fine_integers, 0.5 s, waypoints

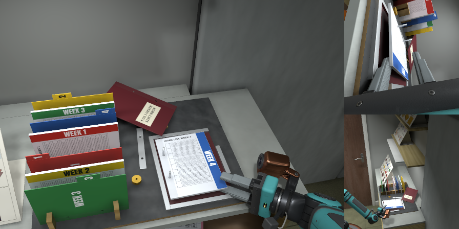R 435 -349 854, 98 14 -15, 15 2 99, 39. Base. Camera 294 137 1572, 38 -59 -71, -81 -58 5
43468,-34866,85428,12438,14312,12338,3929,0,0,0

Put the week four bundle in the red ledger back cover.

40285,-35352,85445,12442,14306,12332,3922,-9,28,0
